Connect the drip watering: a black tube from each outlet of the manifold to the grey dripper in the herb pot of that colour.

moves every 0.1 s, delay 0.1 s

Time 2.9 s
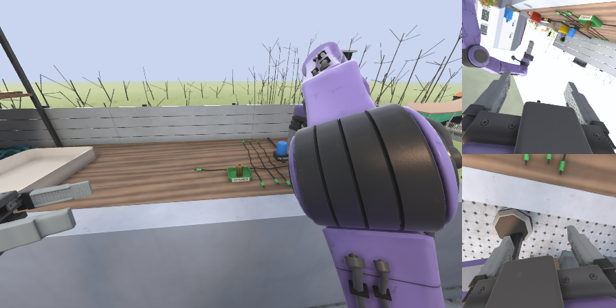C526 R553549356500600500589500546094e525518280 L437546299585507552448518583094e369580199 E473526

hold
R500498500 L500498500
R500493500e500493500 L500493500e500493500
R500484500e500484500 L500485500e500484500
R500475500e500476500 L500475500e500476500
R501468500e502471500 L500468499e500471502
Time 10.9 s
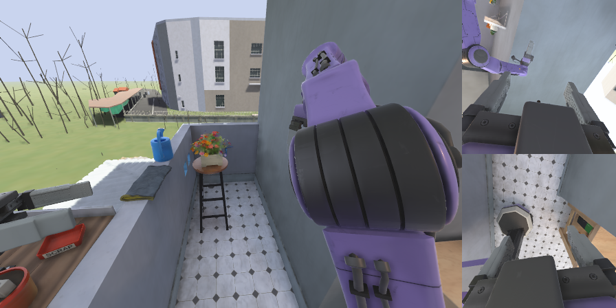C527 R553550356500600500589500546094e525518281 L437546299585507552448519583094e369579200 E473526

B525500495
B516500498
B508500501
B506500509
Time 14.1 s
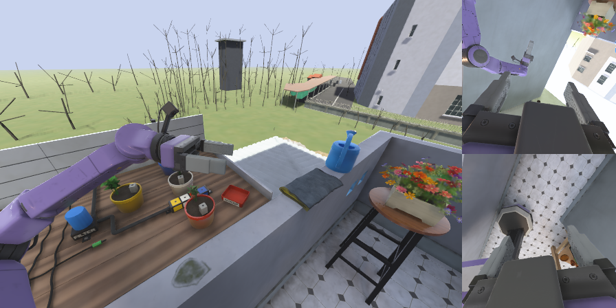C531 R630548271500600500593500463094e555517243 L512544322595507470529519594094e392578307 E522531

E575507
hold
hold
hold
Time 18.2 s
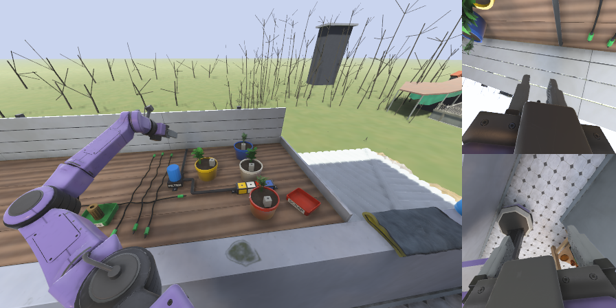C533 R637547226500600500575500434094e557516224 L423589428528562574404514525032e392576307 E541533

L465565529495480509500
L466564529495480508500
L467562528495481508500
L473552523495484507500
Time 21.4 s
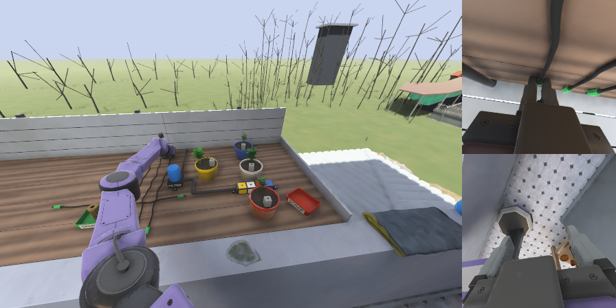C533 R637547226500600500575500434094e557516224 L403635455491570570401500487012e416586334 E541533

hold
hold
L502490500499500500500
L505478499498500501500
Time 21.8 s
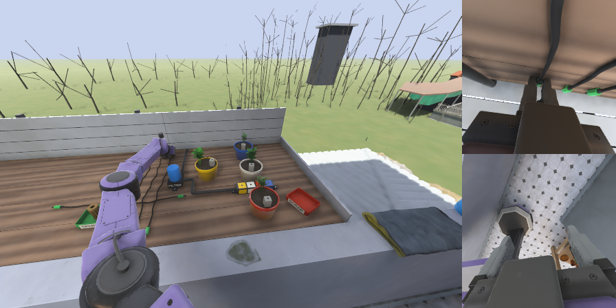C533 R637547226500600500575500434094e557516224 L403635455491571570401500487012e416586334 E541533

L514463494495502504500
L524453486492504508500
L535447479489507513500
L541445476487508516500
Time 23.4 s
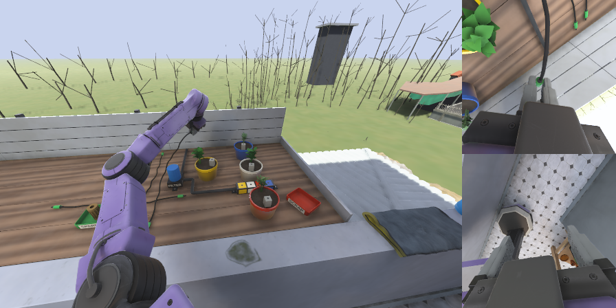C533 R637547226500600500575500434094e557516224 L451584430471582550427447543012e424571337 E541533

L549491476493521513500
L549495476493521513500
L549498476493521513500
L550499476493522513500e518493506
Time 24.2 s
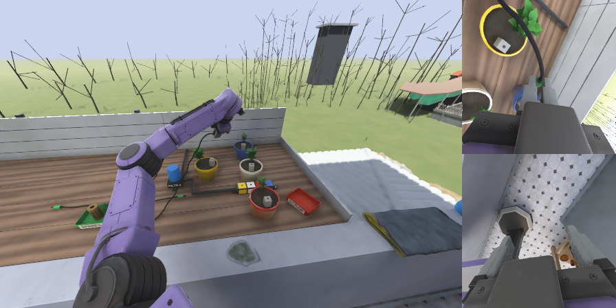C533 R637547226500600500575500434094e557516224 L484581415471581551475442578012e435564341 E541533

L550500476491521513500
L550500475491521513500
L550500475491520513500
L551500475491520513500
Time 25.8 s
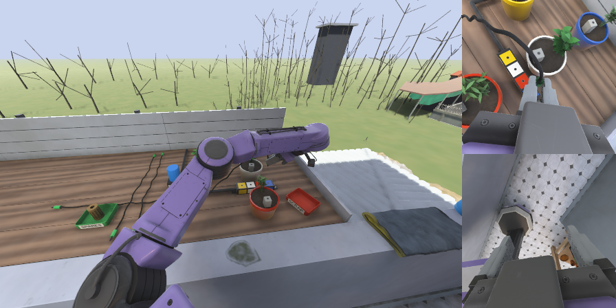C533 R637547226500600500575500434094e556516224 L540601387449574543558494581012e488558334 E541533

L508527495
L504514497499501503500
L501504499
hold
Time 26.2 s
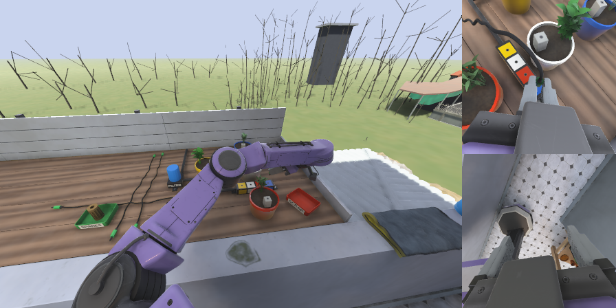C533 R637547226500600500575500434094e557516224 L543610385444571543561500579012e495564332 E541533

hold
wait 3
L499499500
hold
L499500500
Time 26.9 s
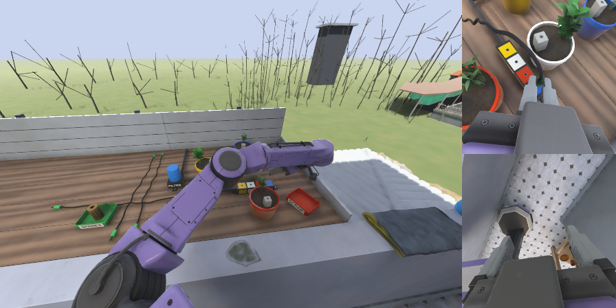C533 R637547226500600500575500434094e557516224 L543610385444571543561500580012e495564332 E541533

L499500500
hold
hold
hold
L499511500
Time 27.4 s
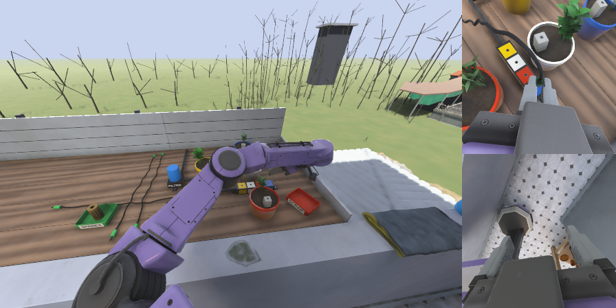C533 R637547226500600500575500434094e557516224 L542610385444571543561500580012e495564332 E541533

L499522500e498515505
L499532500
L499532501
L499524501
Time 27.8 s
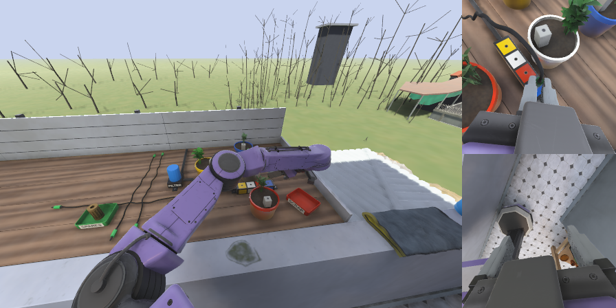C533 R637547226500600500575500434094e557516224 L542616386444571543561500580012e495567333 E541533

hold
hold
hold
hold
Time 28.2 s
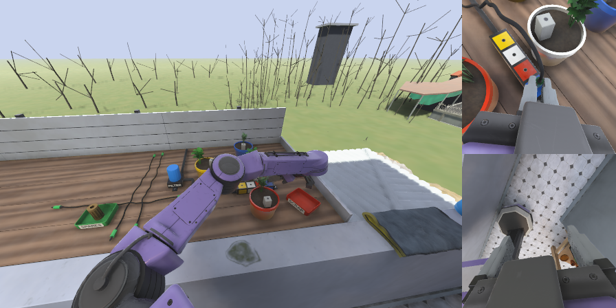C533 R637547226500600500575500434094e557516224 L542621386444571543561500580012e494571334 E541533

hold
L501504500500500501500
L501507500
L501508499
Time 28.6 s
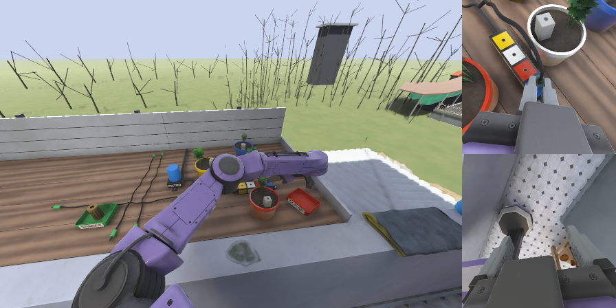C533 R637547226500600500575500434094e557516224 L542621386444571543561500580012e495571334 E541533

hold
hold
L500502500500501500500
hold
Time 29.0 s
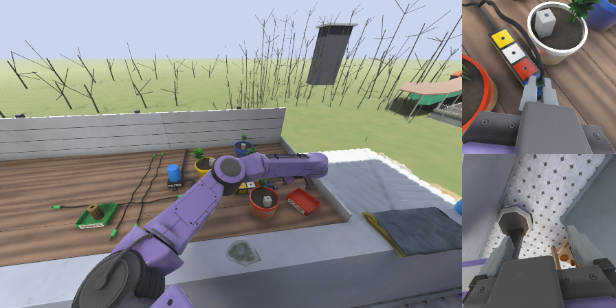C533 R637547226500600500575500434094e557516224 L542623386444570543561500579012e495572334 E541533

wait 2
L500506500499500499500
L500511500
L500516500498500498500
L499520500
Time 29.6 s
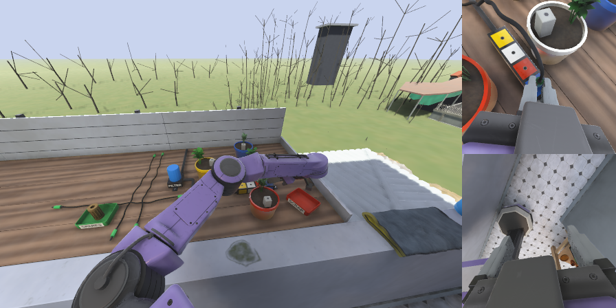C533 R637547226500600500575500434094e557516224 L542623386444570544561500579012e495572334 E541533

L500521501
L500523500497500498500
L501524500
L501524500
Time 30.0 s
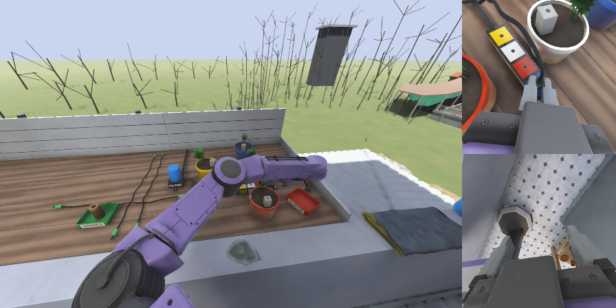C533 R637547227500600501575500434094e557516226 L543625387444570545561498579012e496574335 E541533

hold
L501520500
L500513500496500499500
L500506501497499500500
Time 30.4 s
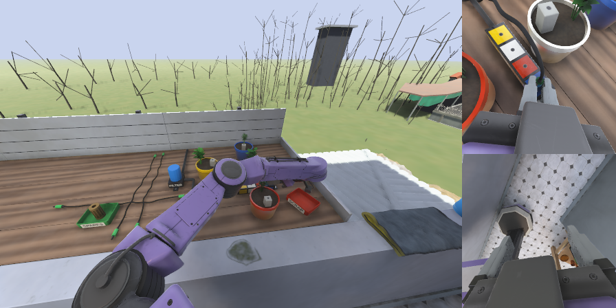C533 R637547227500600500575500434094e557516226 L543626387444570545561498579012e497574335 E541533

L499505501
L500504501497499500500
hold
hold
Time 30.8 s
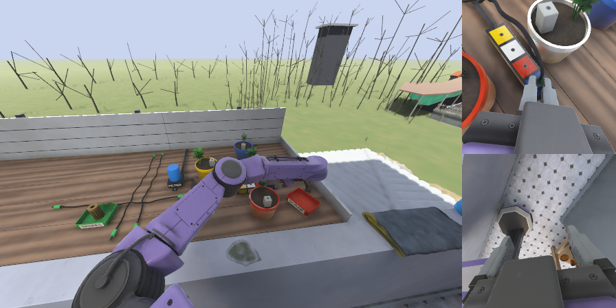C533 R637547226500600500575500434094e557516224 L542625386443570544561499580012e496573334 E541533

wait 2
L500501500
L500498500
hold
L500497500
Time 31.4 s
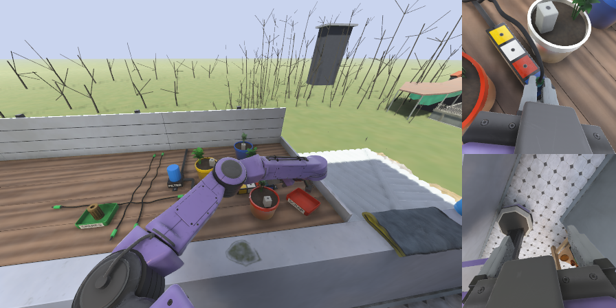C533 R637547226500600500575500434094e557516224 L542625386443570543561500580012e496573334 E541533

hold
hold
L500498500
L501499499501501500512
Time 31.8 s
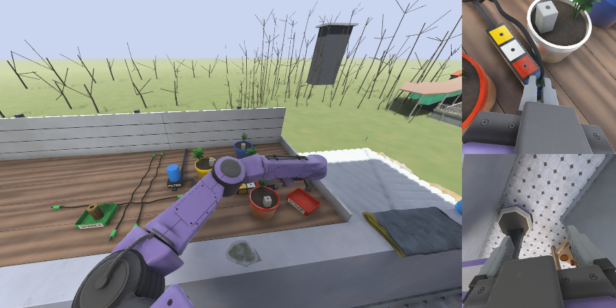C533 R637547226500600500575500434094e557516223 L542625385444571542561501580012e495573333 E541533

L508497494
L516494487
L523484481
L526471479
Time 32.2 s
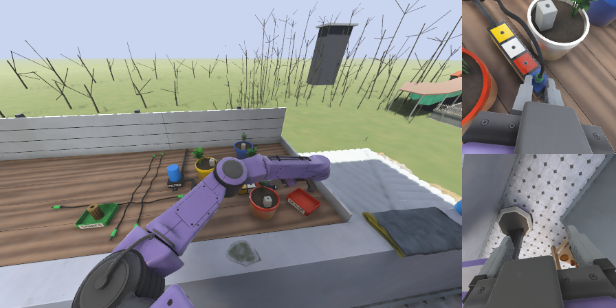C533 R637547226500600500575500434094e557516224 L546623383444571543561500579024e499572331 E541533

L521454483
L514441488
L507434493
L505434496
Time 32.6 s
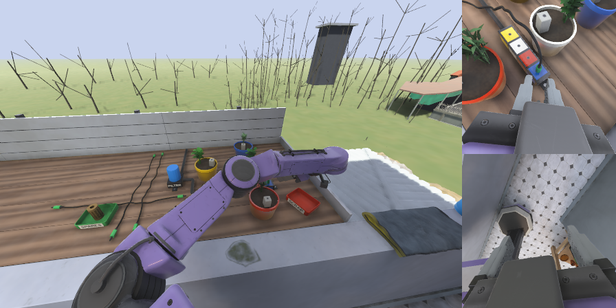C533 R637547226500600500575500434094e557516224 L552607379444571544561500579024e504564325 E541533

L504443497
L503456498
L502473498
hold
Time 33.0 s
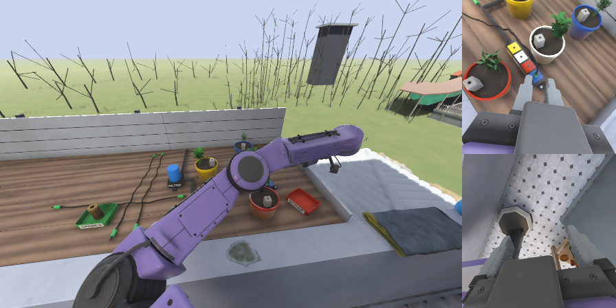C533 R637547226500600500575500434094e557516224 L553593378444571543561500579024e506559321 E541533

L500495500
hold
hold
hold
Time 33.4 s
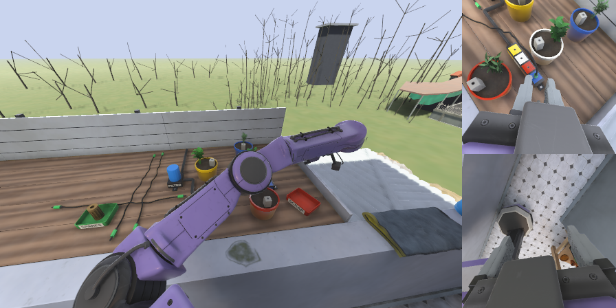C533 R637547226500600500575500434094e557516224 L553590378444571543561500579024e507558319 E541533

hold
L499500500501498500500
L499498499503497499500
L498497498506494498500
L498494497510492497500
L496493497513488496500
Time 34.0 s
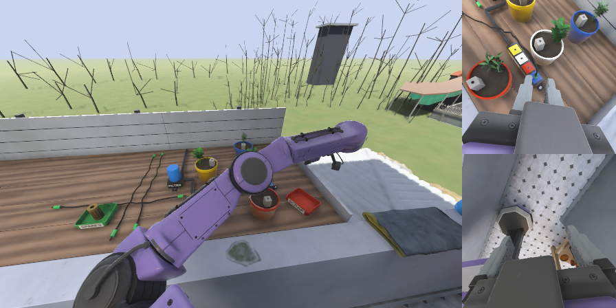C533 R637547226500600500575500434094e557516224 L553590377443570544559497581024e508558319 E541533

L494492497516485495500e498490495
L491491497519482494500e497486494
L487490498522479493500e496483493
L482489499525476491500e494480494
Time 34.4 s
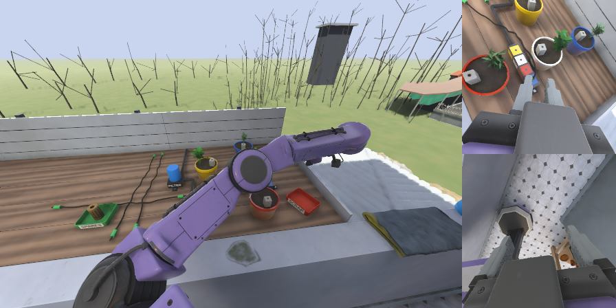C533 R637547226500600500575500434094e557516224 L551588376440565546547481587024e507555318 E541533

L476488500528473490500e493478493
L470487501531470490500e492477492
L463487503534466489500e492476490
L456485504536463488500e491476489
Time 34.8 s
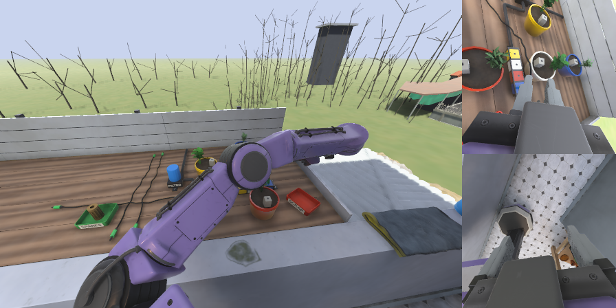C533 R637547226500600500575500434094e557516224 L545584376433558547519453586024e505549316 E541533

L449483505539460487500e490475488
L442481505541457487500e488475488
L435479504544455487500e487473487
L429477502546452487500e486473485
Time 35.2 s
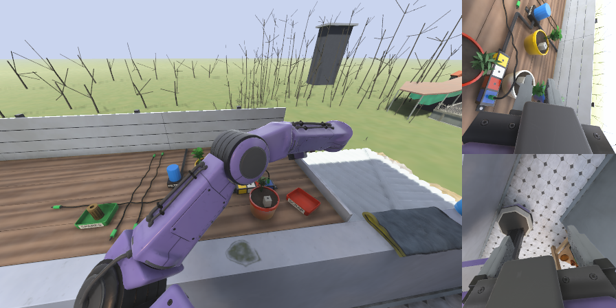C533 R637547226500600500575500434094e557516224 L530579378422550539480422559024e502541313 E541533

L425475499548451487500e485473484
L423474495549449487500e485474483
L422473491549448488500e484475482
L422474487548447489500e484476482
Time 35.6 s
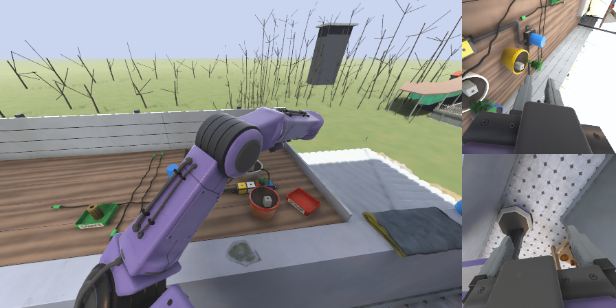C533 R637547226500600500575500434094e557516224 L504571377413547516451414487024e496530306 E541533

L424475483547446490500e484477482
L427478479545446492500e484479482
L432480476543447493500e484481482
L438483474539449494500e484483482
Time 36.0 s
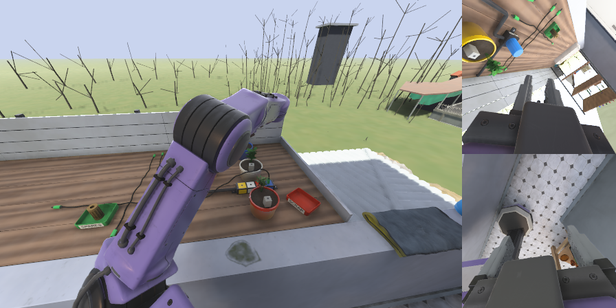C533 R637547226500600500575500434094e557516224 L480564372416554492470442424024e490523301 E541533

L445486474536452494500e485485482
L452489475532455495500e486486484
L459491476528459496500e487488485
L466493478523463497500e489490487
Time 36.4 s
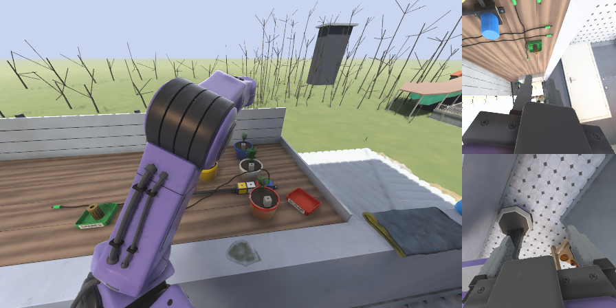C533 R637547226500600500575500434094e557516224 L465559365428565476509474404024e487519296 E541533

L473495481519469497500e491492489
L479496485515475497500e493494491
L485498489511481498500
L490498493507488499500
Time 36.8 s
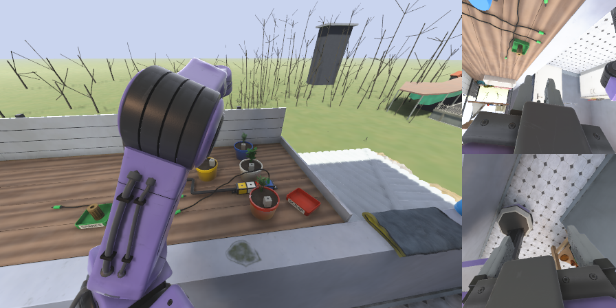C533 R637547226500600500575500434094e557516224 L454558358442575467546497411024e483516292 E541533

L495499496
hold
hold
hold
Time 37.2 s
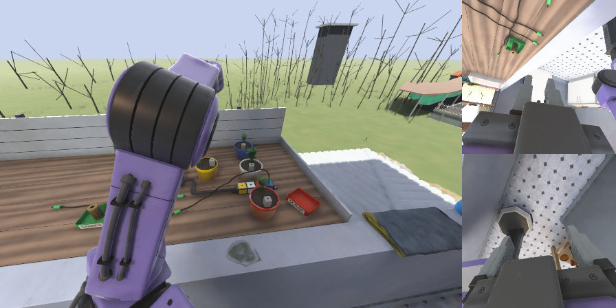C533 R637547226500600500575500434094e557516224 L452557357445577466553500415024e482516291 E541533

L508497504500500500508
L516496509
L519508510
L515525508
L507545504
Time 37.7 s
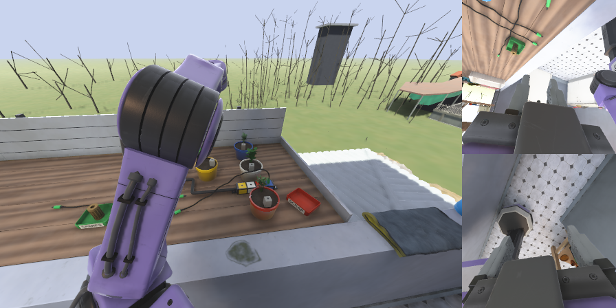C533 R637547226500600500575500434094e557516224 L456557359445577467553500415032e484517293 E541533

L499558500
L495566497e502503506
L493570496
L494571496
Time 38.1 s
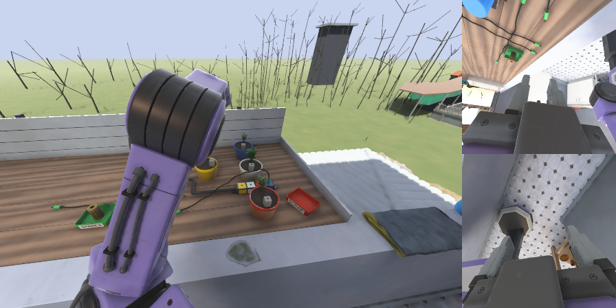C533 R637547226500600500575500434094e557516224 L457575359445576466553500415032e484518296 E541533

L494571496
L494571496
L493570496
L494568497e505515525
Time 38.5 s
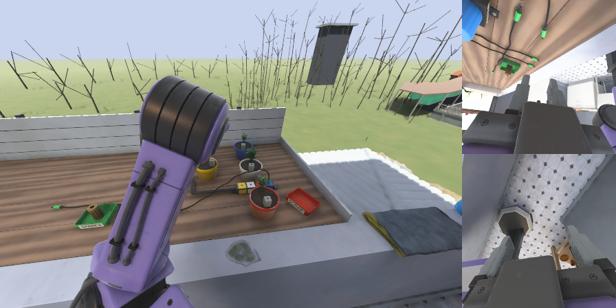C533 R637547226500600500575500434094e557516224 L455595358445576466553500415032e484520300 E541533

L494565497e500515527
L495555497e494512526
L496542497e491509522
L498525498
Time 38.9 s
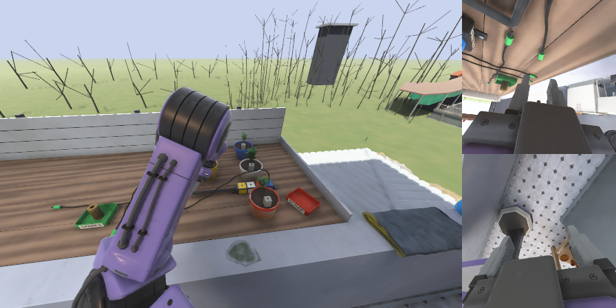C533 R637547226500600500575500434094e557516224 L453616357445576466553500415032e485524308 E541533

L499512499
hold
hold
L500500500
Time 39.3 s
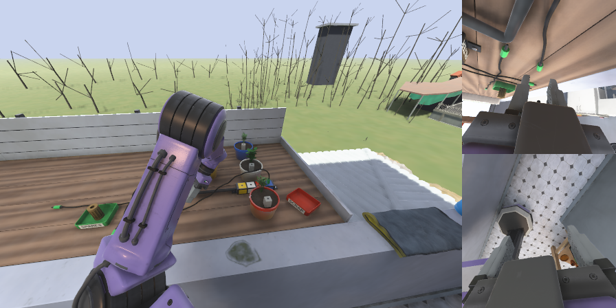C533 R637547226500600500575500434094e557516224 L452622357445577466553500415032e484526311 E541533

hold
L497503498
L492508495500499500500
L486515491500498500500e490501507
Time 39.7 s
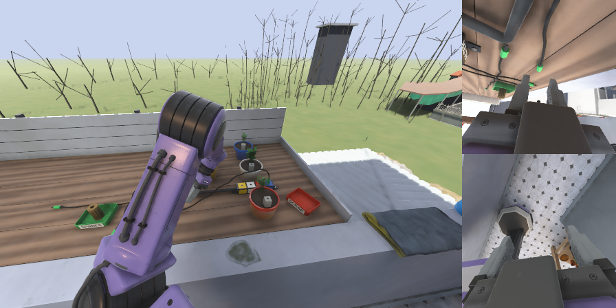C533 R637547226500600500575500434094e557516224 L452623356445577466553500415032e483526311 E541533

L480521488499497500500e482501512
L479525488e481502514
L481526489500498500500
L486523492
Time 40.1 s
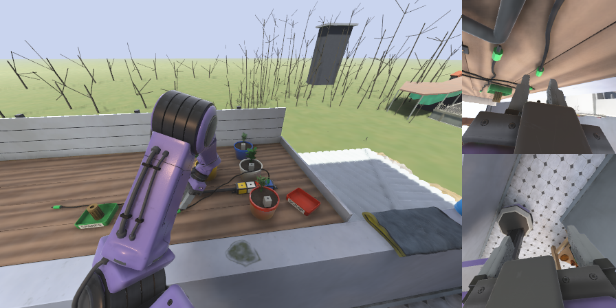C533 R637547226500600500575500434094e557516224 L446630353446577464555500416032e478526315 E541533

L491519494500499500500
L496513496
L498508498
hold
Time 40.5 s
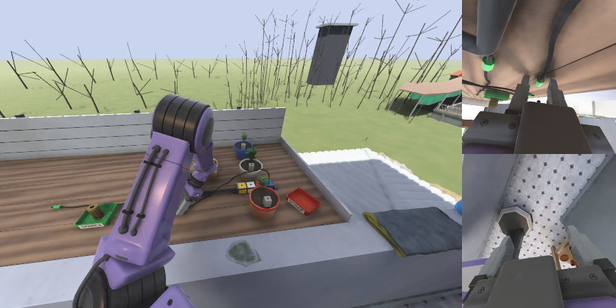C533 R637547226500600500575500434094e557516224 L443635351447576464556500417032e477528318 E541533

hold
L500501500500500500468
hold
hold
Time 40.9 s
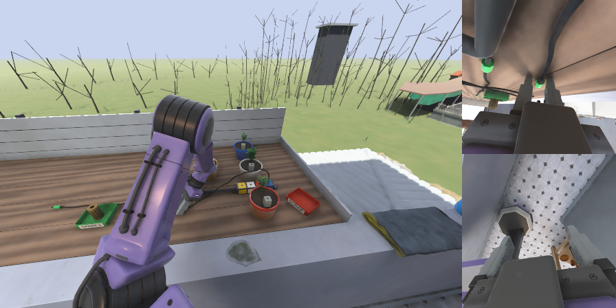C533 R637547226500600500575500434094e557516224 L443635351447576464556500417012e477528318 E541533

L500501499
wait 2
L504492501
L509481504501500499500
L516467512503500496500
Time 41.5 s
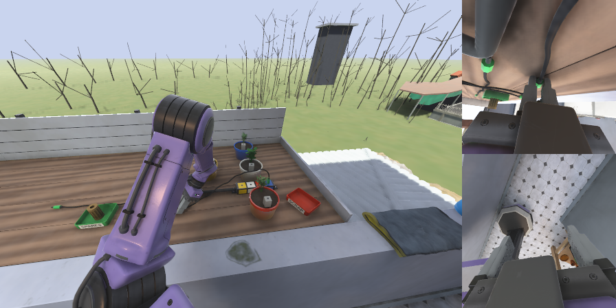C533 R637547226500600500575500434094e557516224 L444634351447577464556500417012e477527317 E541533

L522457519505499493500
L526451527507498488500
L529448534510498485500
L530448539511498483500
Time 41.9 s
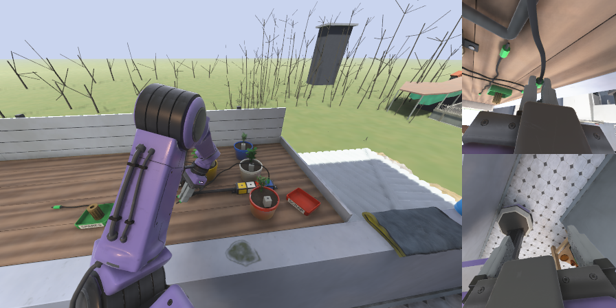C533 R637547226500600500575500434094e557516224 L450622358453583468557500418012e475523312 E541533

L531448541512498482500
L533451543513497481500
L535454545514497481500e482495496
L536459547514497480500e485499502
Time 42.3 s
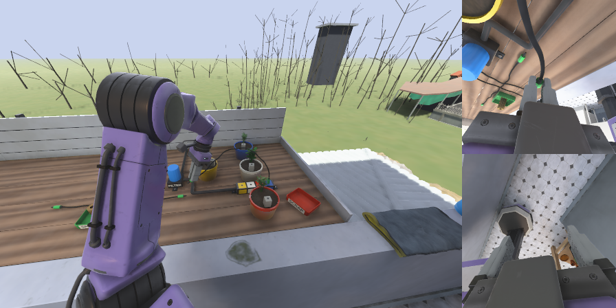C533 R637547226500600500575500434094e557516224 L462604372474595481559500419012e466517307 E541533

L537465549515497480500e486502507
L538473550515498480500e484505513
L538480551515497481500e475509519
L539487552515498481500e467514524
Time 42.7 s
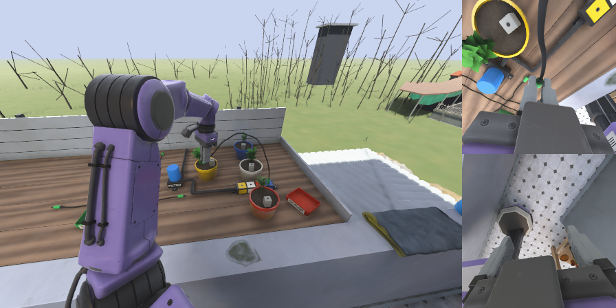C533 R637547226500600500575500434094e557516224 L472595386492599494561500421012e463518309 E541533

L539492553515497480500e461519529
L539496554516497480500e463524531
L539498555516497480500e468527531
L540499555517497480500e475530530
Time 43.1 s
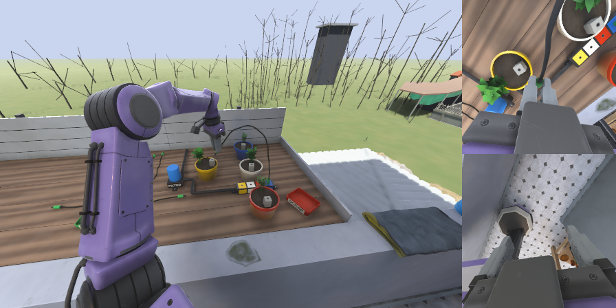C533 R637547226500600500575500434094e557516224 L486592404515598512563499423012e450525320 E541533

L540500555517497480500e481532530
L539500555517497480500e488533529
L538500555517497481500e493535529
L537501556517497481500
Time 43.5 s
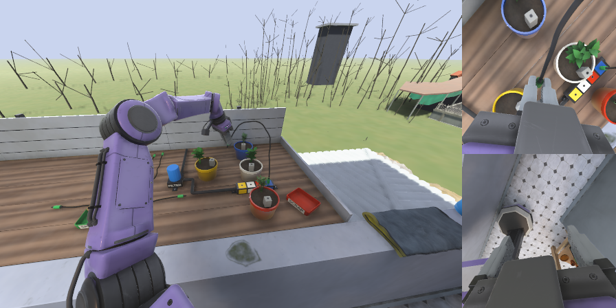C533 R637547226500600500575500434094e557516224 L498591422534590529565499424012e446535329 E541533

L537501555517497481500
L537501554517497481500e509540526
L535501551517497482500e511541524
L528502544514497485500e511539520
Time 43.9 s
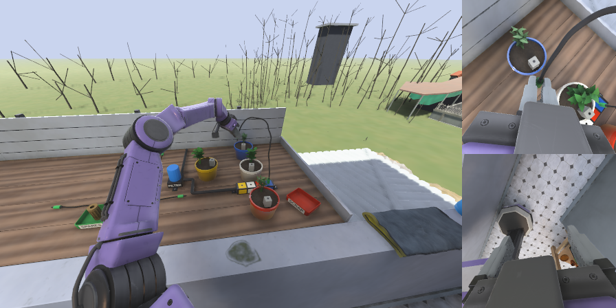C533 R637547226500600500575500434094e557516224 L508591437547577542567500426012e448544335 E541533

L520502534511497488500
L512502521
L507501510504499496500
hold
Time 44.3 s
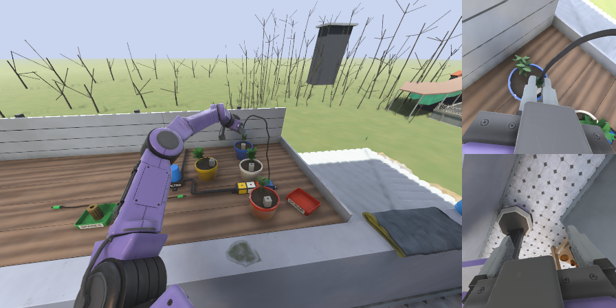C533 R637547226500600500575500434094e557516223 L514592447555566552569500428012e452554340 E541533

L502500500
hold
L500501500
L500506500
L502515499
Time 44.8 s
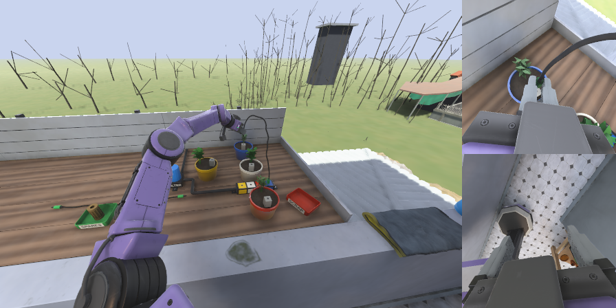C533 R637547226500600500575500434094e557516224 L514592448555564553569500428012e452555341 E541533

L503525498500501500500e493512504
L502531498e492514504
L501528499
L500519500
